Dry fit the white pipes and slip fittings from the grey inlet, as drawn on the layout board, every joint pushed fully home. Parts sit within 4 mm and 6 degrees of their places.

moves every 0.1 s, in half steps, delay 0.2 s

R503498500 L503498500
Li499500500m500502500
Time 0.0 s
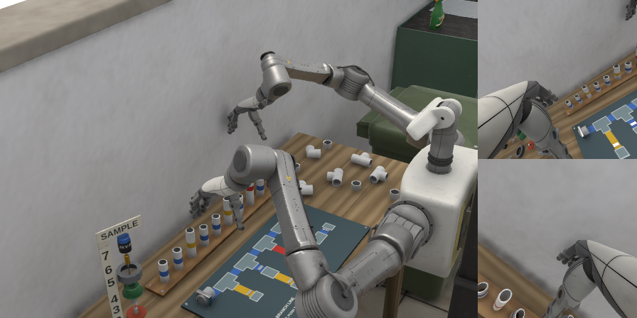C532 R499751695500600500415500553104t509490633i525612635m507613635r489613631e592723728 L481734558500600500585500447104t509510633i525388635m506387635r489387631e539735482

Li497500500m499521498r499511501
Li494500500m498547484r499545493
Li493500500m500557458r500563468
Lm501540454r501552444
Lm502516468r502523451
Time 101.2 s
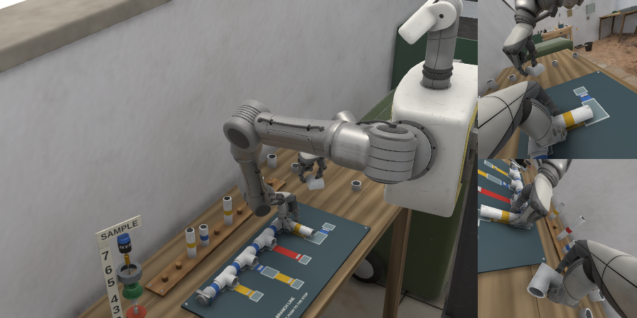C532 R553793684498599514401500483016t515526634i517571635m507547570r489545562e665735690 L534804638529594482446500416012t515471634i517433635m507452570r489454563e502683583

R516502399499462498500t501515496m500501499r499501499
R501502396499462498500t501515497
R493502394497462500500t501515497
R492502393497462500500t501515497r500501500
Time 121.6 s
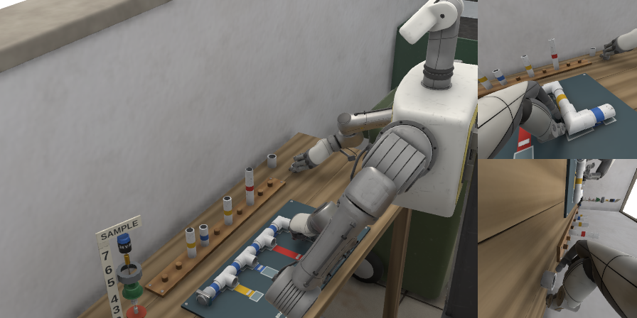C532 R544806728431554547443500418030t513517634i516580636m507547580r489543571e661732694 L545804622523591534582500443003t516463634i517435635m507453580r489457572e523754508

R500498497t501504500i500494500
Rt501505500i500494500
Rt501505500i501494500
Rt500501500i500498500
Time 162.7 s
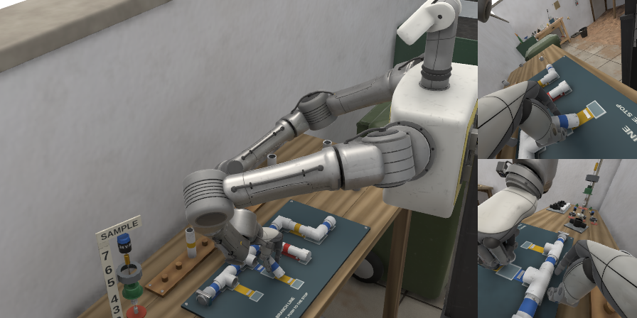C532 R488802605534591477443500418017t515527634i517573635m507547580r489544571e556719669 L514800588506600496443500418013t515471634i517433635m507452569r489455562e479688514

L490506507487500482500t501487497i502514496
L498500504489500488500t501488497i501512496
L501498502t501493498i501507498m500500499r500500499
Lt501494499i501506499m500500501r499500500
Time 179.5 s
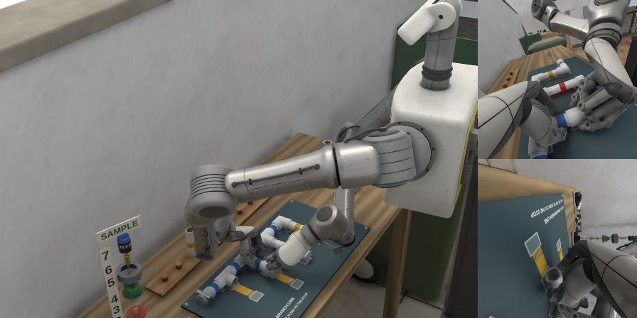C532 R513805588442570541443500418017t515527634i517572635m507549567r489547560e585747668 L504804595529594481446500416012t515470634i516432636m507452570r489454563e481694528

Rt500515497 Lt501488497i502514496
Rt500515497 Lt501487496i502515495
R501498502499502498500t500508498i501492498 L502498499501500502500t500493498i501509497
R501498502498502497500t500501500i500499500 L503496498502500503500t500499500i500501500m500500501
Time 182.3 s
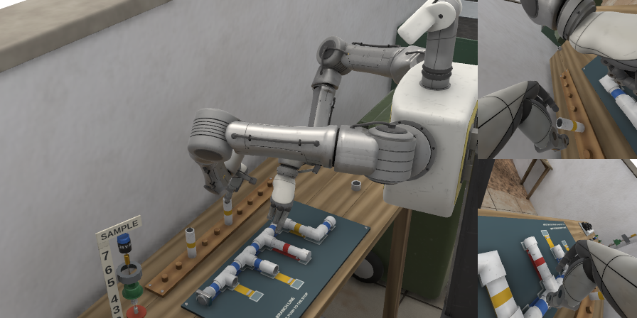C532 R522791626480598503483499402029t513519634i516582636m506547580r489544571e572685703 L485775643473596511464500407032t513483634i516416636m507453580r489456571e482670549

R511494576495516466500
R510494569495522469500e470470472
R508496566492526471500e500500500
R511498566490526473500e521516519
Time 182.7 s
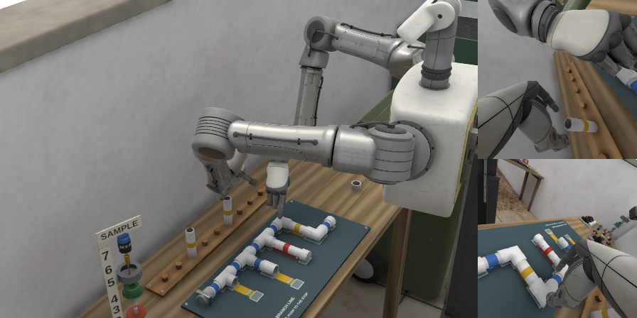C532 R525790645508600497473499404029t513519634i516582636m506547580r489544571e562664696 L483777649465593513466500406032t513482634i516416636m507453580r489456571e484672554

R514500564491526474500e526522523
R513500559491526477500e524526520 L502500499e501508502
R510498552490524480500e519526516
R509496543491520484500e514522512
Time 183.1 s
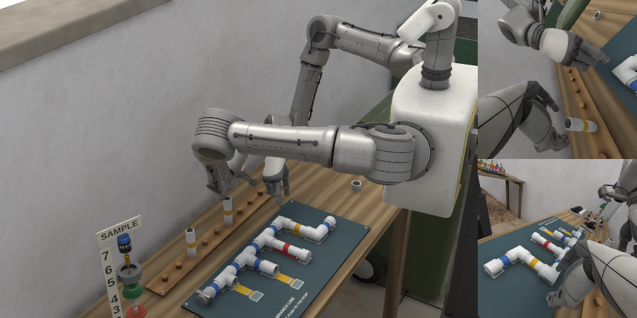C532 R528789658526596487454500411029t513519634i516582636m506547580r489544571e567668701 L483777649465593513466500406032t513482634i516416636m507453580r489456571e484672554

R507498530493514487500e509520506
Re500514500
R503498500
hold
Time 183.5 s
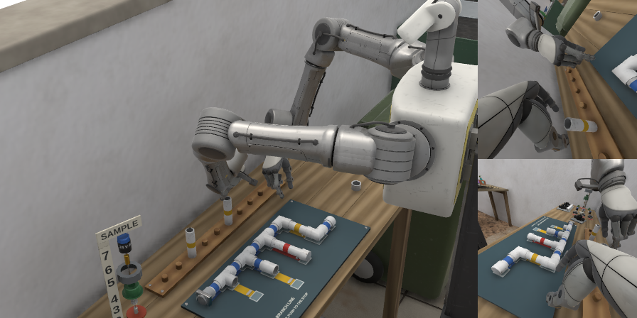C532 R530789666533592477443500417029t513519634i516582636m506547580r489544571e570670703 L483777649465593513466500406032t513482634i516416636m507453580r489456571e484672554

hold
R500498497
R500498497
hold
hold
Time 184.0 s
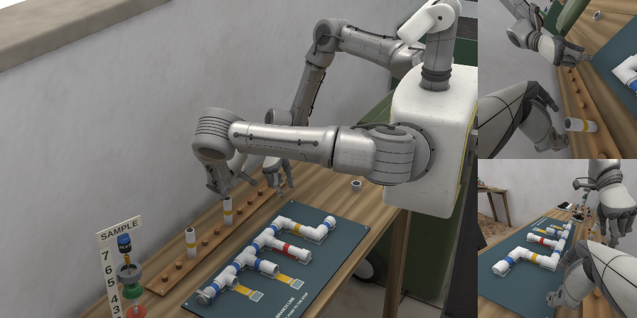C532 R530789667534591477443500418029t513519634i516582636m506547580r489544571e571671703 L483777649465593513466500406032t513482634i516416636m507453580r489456571e484672554

R500498493
hold
hold
hold
Rt501504500i500496500 L500512497t501497500i500503500
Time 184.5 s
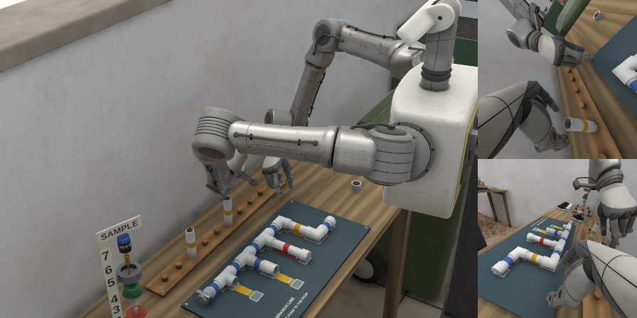C532 R530789666534591477443500418029t513519634i516582636m506547580r489544571e570671703 L483777649465593513466500406032t513482634i516416636m507453580r489456571e484672554

Rt501506500i500494500 L502530496t501495500i500505500
L502544496i500505500
Rt501505500i500494500 L502548496t501496500i500505500
Rt500504499i500495499 L502542496t501497500i500505500
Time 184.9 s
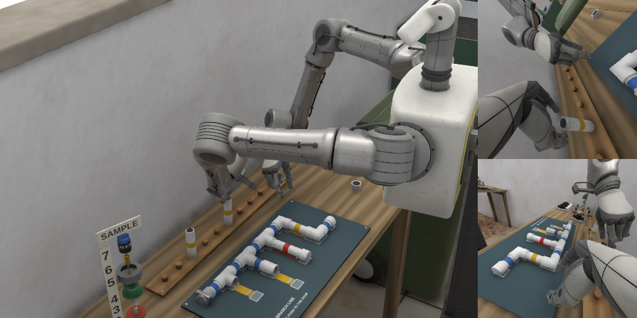C532 R530789666534591477443500418022t514524634i517578636m506547580r489544571e570671703 L482783649465593513466500406026t514478634i517420636m507453580r489456571e484678554

Rt500501500i500498500 L502530496t501497500i500506500
Rt500502499i500497499 L500514497t501496500i500506500
Rt500506499i500493499m500500498r500500499 Li500506500
Rt500500501i499500500m500500501r500500501 Lt501496500i500506500
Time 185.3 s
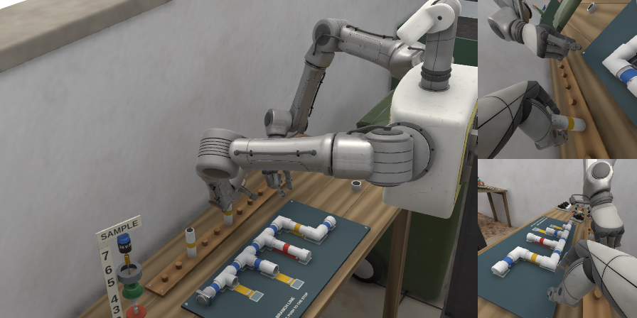C532 R530789666534591477443500418017t515527634i517574635m506547580r489544571e570671703 L482790649465593513466500406020t514475634i517426636m507453579r489456571e485685554

Rt500498501m500500501r500500501 Lt501496500i500506500
Li500506500
Ri500501500 Lt500499500i500504499
Lt500493498i501509497m500500499r500500499
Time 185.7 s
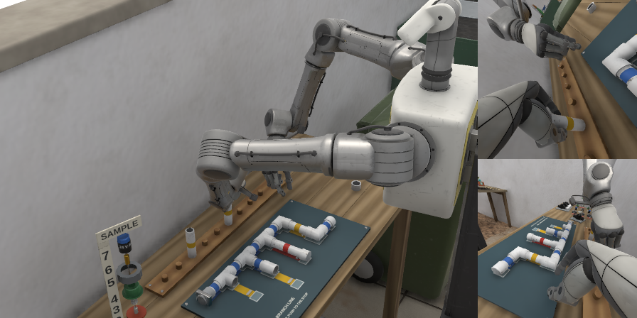C532 R530789666534591477443500418016t515528635i516573635m507547580r489544572e570671703 L482790649465593513466500406013t515471634i517432636m507453579r489456571e485686554

L502496496t501487497i502513495m500500497r500500497
L502480496t501490498i502510497m500500497
L504458495t500492498i501507498m500500497r500500497
L513444483499500498500t500493499i500505499m500500497r500500497
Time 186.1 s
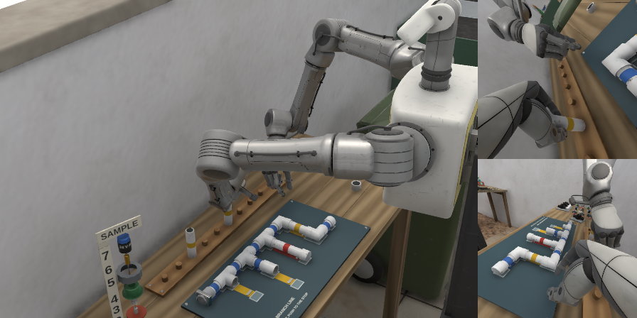C532 R530789666534591477443500418016t515528634i516573635m507547580r489544572e570671703 L483789649465593513466500406012t515472634i517434635m507453577r489456569e484684553

L525440467496502495500t500493499m500500497r500500497
L537446449497504492500t500493498i501506498m500500497r500500497
R500498493 L548456433497506490500t500492498i501509497m500500497r500499497
R487500475e494516495 L556470420496508488500t501490498i502510497m500500497r500499497
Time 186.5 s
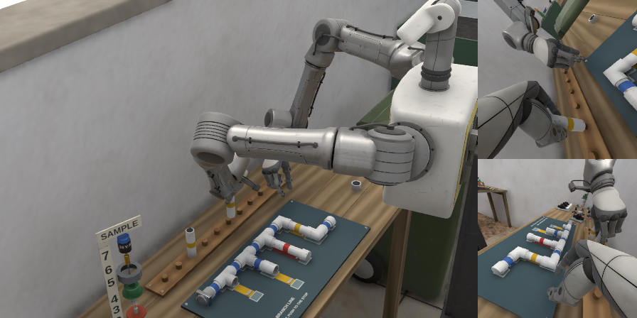C532 R530789666534591477443500418016t515528634i516573635m507547580r489544572e570671703 L486778644467594512465500406012t515471634i516433636m507453574r489456566e483674552

R473500456e490528493 L563480413493508487500t501488497i502511497m500500497
R459502440e490536490 L564488412492508486500t501487497i502512497m500499497r500499498
R451504429e480546482 L566496410492508486500t501486496i502513495
R446506418e474546474 L565508409492508486500t501486496i502514495m500499498r500499498
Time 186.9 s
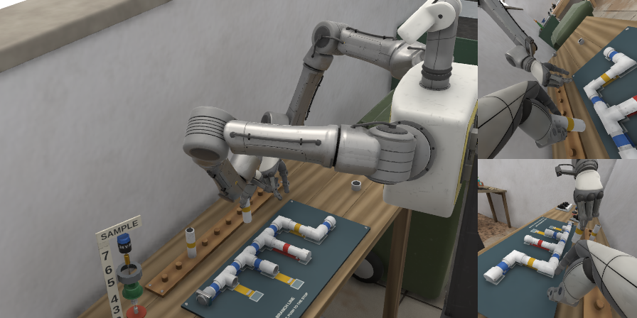C532 R526789660534591477443500418016t515528635i516573635m507547580r489544572e570673702 L499773627475596511460500408012t515471634i517433636m507453570r489455562e480665541

R442504413e465542466 L564516412492510486500t501486496r500499499
R441502412 L566522410492510486500t501486497
R442504413 L566524410492508486500t501486497i502513496
R442504413 L566524410492508486500t501486497
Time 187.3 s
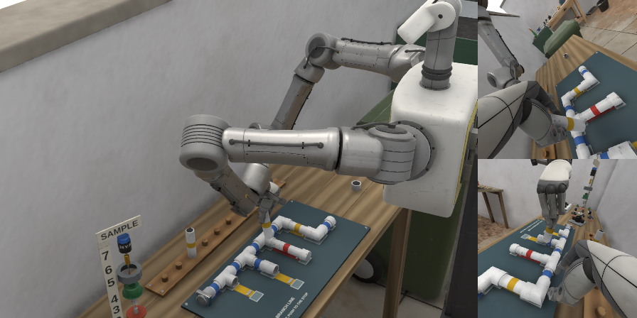C532 R514791643534591477443501418016t515528634i516573635m507547580r489544572e564681697 L513775609485599507454500411012t515471634i517434635m507452567r489454560e478664530

R442504413 L567526412492508486500t501486496e497530455
R442504413 L567524415493508487500t501486496
R444504415 L566524413491508487500t501486497
R446506418 L564524414491510487500t501487497
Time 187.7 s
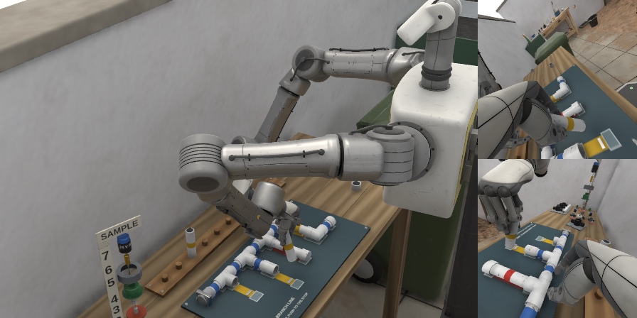C532 R500792624535591477443501418016t515528634i516573635m507547580r489544572e553686685 L527780589495600503449500414012t515470634i517433635m507452567r489454560e477670519

R451510425 L560524422492508489500t500489497i501512496
R468522449 L540528446494506492500t501490497i501510497
R487534475 L514532475495504494500t501488497i502511497
R498542494 L485530506t501490497i502510497
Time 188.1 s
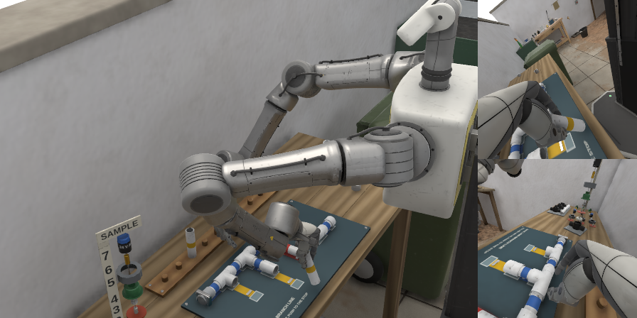C532 R489795607535591477444501417016t515528634i516573635m507547580r489544572e544692669 L540786572504600498444500417012t515471634i517433635m507452567r489454560e478676510

R504540499 L467526526t500494499i500506499
R509526499 L461524531t500494499m500500501r500500501
R510510497 L459524529t500493499i500508498m500500502
R508502497 L461530528t501491498i502510497m500500501
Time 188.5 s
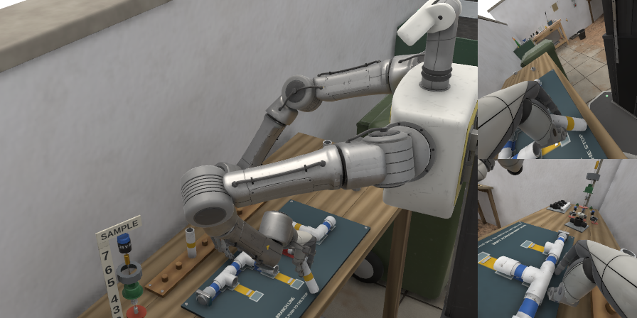C532 R488803605534591477443500418016t515528634i516573635m507547580r489544572e543700663 L536792573506600496443500418013t515471634i517433636m507452567r489454560e479682507

L467536526t501490498i502511497
L472538523499500498500t501488497i502512496r500500499
L477536519496500495500t501487497i502513496
L485522513492500489500t501486496m500499499
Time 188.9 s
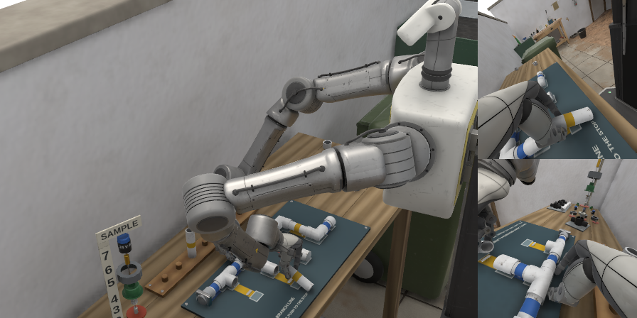C532 R488804604534591477443500418016t515528634i516573635m507547580r489544572e544702663 L527801579507600495443500418012t515471634i517433636m507452568r489454561e480690509

L493508507487500482500t501486496
L500500503491500487500t500488497i501511496e502510516
Lt500493499i500507498
Lt500495499i500506498m500501501r500500501
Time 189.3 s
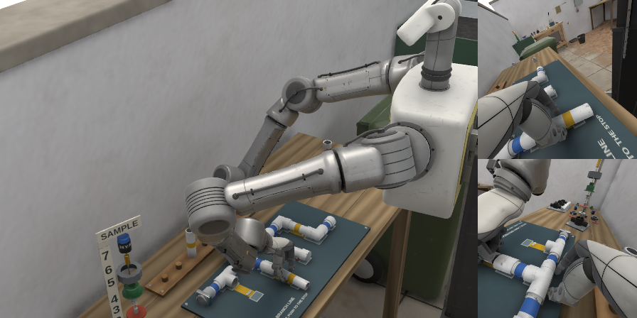C532 R488804604534591477443500418016t515528634i516573635m507547580r489544572e544702663 L525804581517598489443500418012t515471634i517433636m507451568r489454560e480692512

Lt500494499m500501502
Lt500493499i501505499r500500502
Lt500493499
hold
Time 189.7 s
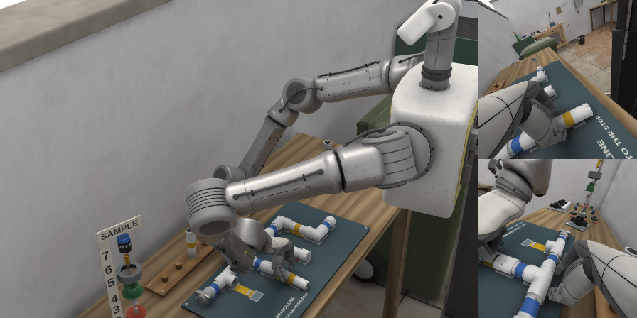C532 R488804604534591477443500418016t515528634i516573635m507547580r489544572e544702663 L525804581517598488443500418013t515471634i517433635m507452569r489454561e480693512

Lt500494498i501507498m500500501r500501500
R506498501 L504498502
R508498504 L505498504
hold
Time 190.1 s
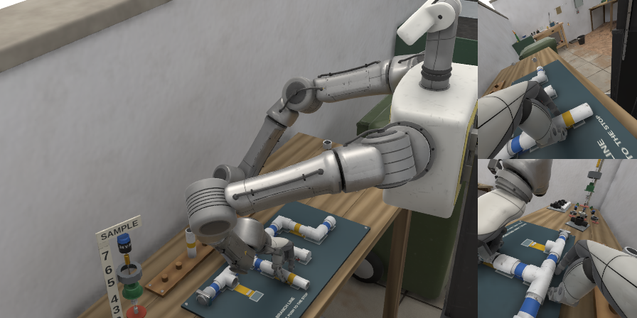C532 R489804604534591477443500418016t515528634i516573635m507547580r489544572e544702663 L525804581517598488443500418013t515471634i517433636m507452570r489455562e480693512

hold
hold
L498500504500498500500
L496500508500494500500
L494500509
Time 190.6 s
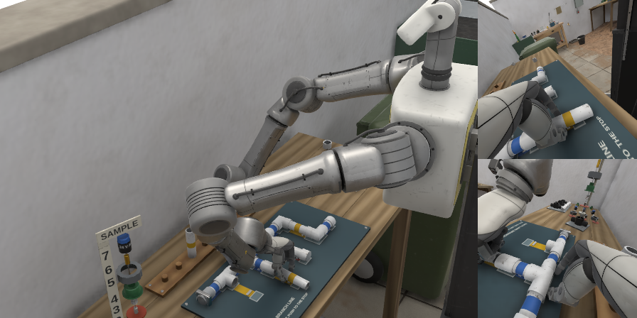C532 R489804605534591477443500418017t515528634i516574635m507547580r489544572e544701663 L525804581517598488443500418013t515471634i517433635m507452570r489455562e480693513

R503496500 L493500507
L491498509
L491498509
L491498509
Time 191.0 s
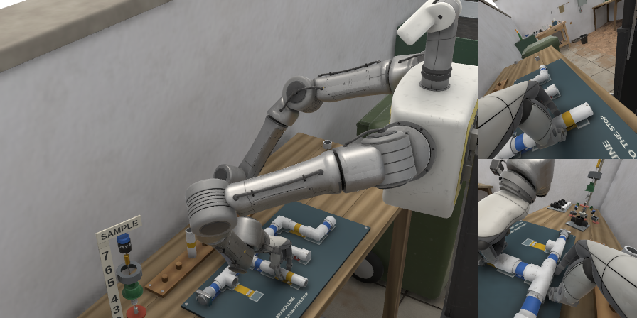C532 R489804605534591477443500418017t515528634i516574635m507547580r489544572e544701663 L523804583518598489445500416013t515471634i517433635m507452570r489455562e480693513

L490498507
L490498507
L493496507
L496496505
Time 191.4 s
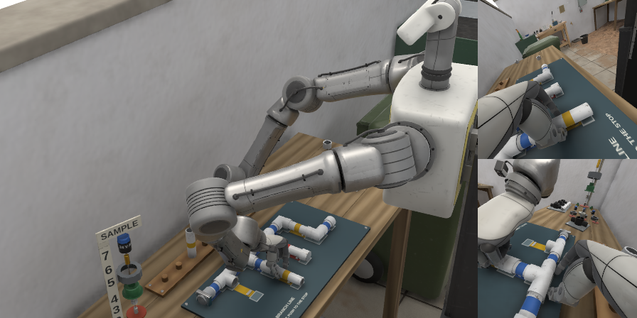C532 R489804605534591477443500418017t515528634i516574635m507547580r489544572e544701663 L521804584518598489445500416013t515471634i517433635m507452570r489455562e480693514

hold
R500498503
R498498504
R500498503
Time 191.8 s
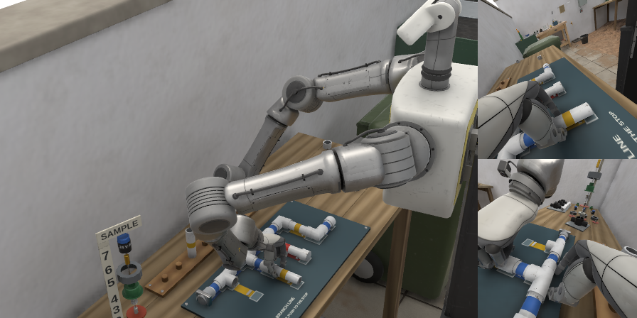C532 R489804605534591477443500418017t515528634i516574635m507547580r489544572e544701663 L519804585518598489445500416013t515471634i517433635m507452570r489455562e480693514

hold
hold
R497480507t500499500i500502500 L504498499500498503500t500495499i500504499
R491460511t499495500i500505500 L504498499502498506500t500498500i500501500
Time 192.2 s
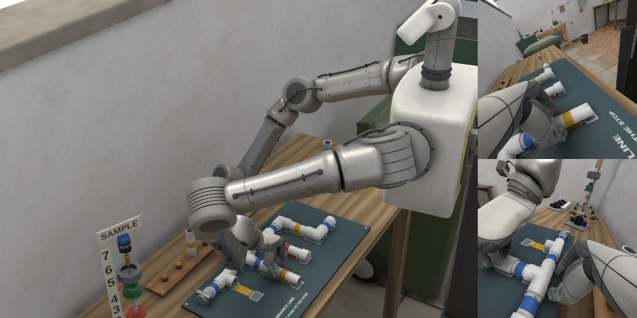C532 R488804605534591477443500418017t515528634i516574635m507547580r489544572e544702663 L519804585518598489445500416013t515471634i517433635m507452570r489455562e480693514

R492448520501502502500t499492499i500508500 Lt500501500i500499500
R501450529504504505500t499490499i500510500
R521466554507508510500t499491500i500509500 Lt500501500
R542482576511514515500 Lt500501500i500499500
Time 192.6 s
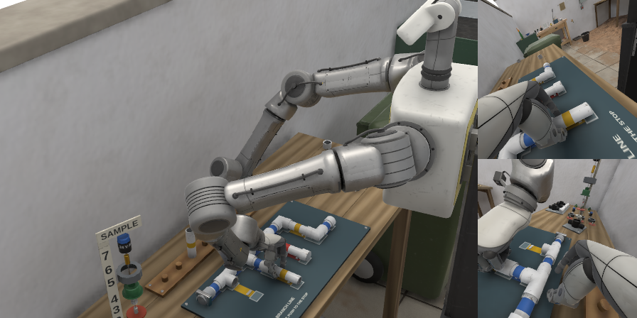C532 R486796609533592478442501418026t514522634i517580635m507547580r489544572e543693668 L519804585515598490446500416015t515472634i517431636m507452570r489455562e480693514

R557492589513516518500 Lt500503500i500497500
R562496593514516519500 L504496502t499506500i500491500m500500502r500501503
R562498593517518520500 L500482503t499509500i500488500m500501505r500501505
R561500592517518517500 L494464505m500500506r500501506
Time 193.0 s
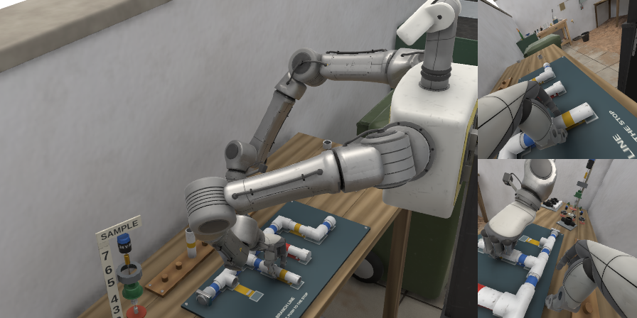C532 R494793625520597483434500425037t513514634i517587635m507547580r489544572e557686689 L519804585515598490446500416018t514475634i517429636m507452570r489455562e480693514

R561500592519516516500 L487452507t499503500i499495500m499500506r500501505
R561502592519516516500 L480450510499502498500t500499500m499500505r500501504
R561502592519518516500 L457460516495502494500
R561502592521518515500 L435472522493502487500
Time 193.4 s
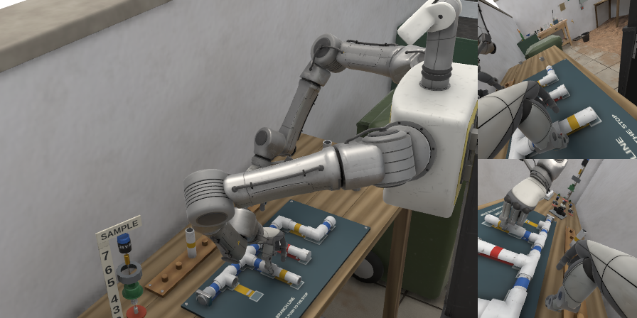C532 R506793646504600495425500434037t513514634i517587635m507547580r489544572e577684706 L517796587515598490446500416030t513482634i516418636m507452577r489457569e479684514

R558502591521518515500 L418480527492502486500
R557502589522518514500 L412486529489502485500m500500501
R559502588522516514500 L412488529489502485500
R559502588522516514500 L418488527491502487500
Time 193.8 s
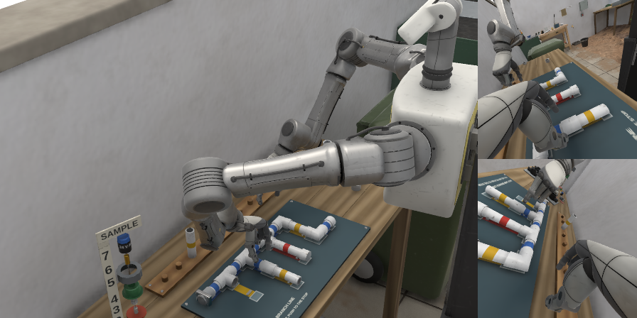C532 R519794667493599510416500445037t513514634i517587635m507547580r489544572e598686715 L502790592523596485444500417029t514480634i516418636m506453579r489457571e478683521

R559504588523518511500e578504515 L432490522492502489500
R559502588523518511500e566502509 L447492516493502493500
R556502588524518510500 L470496507
R556502588524518510500
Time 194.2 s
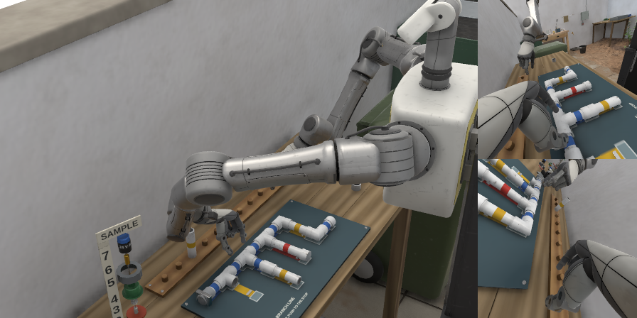C532 R529794685487596526411500455037t513514634i517587635m507547580r489544572e613687719 L488788597532592479443501418029t514480634i516418636m506453580r489457571e479686529

R556502588524518510500 L502500496500500500500
R556504588526518508500e547502500
R554504589527518507500e532500499
R554504589526518506500e530504498
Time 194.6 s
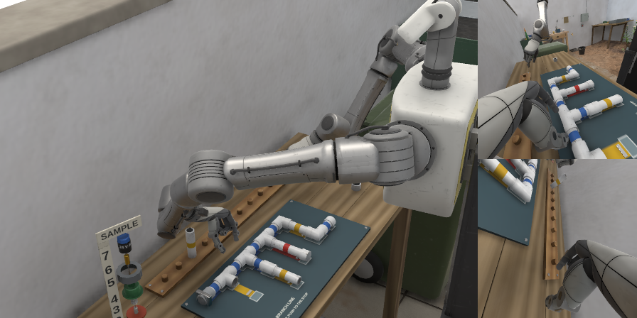C532 R543795708485587546405500469037t513514634i517587635m507547580r489544572e630687720 L484788598534591477443500418029t514480634i516418636m506453580r489457571e480688533

R554504589525518504500e532508497 L500498497
R554502589526518506500e525508497
R554502589526518506500e513506498
R554502589527518503500
